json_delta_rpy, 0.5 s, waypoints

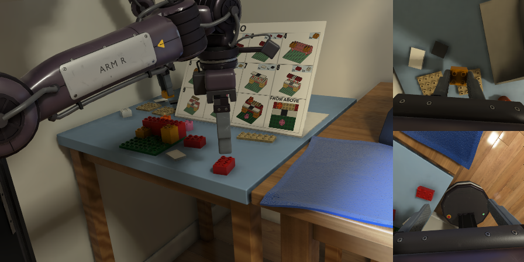R 373 45 885, 0 0 -100, 0 -100 0, 110. L 203 639 822, 13 9 -99, 55 -83 -1, 30. Base. Camera 365 -581 1129, -6 93 -35, 100 3 -9

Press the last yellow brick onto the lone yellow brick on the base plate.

{"right": {"position": {"x": 0.3, "y": 0.2, "z": -0.1}, "rotation": {"roll": -0.1, "pitch": 0.0, "yaw": 0.0}}, "left": {"position": {"x": -38.2, "y": -203.2, "z": 19.7}, "rotation": {"roll": -0.4, "pitch": 0.2, "yaw": 18.7}, "grip": 0.00}, "base": {"forward": 0.1, "left": 0.0, "turn_left": 0.0}}
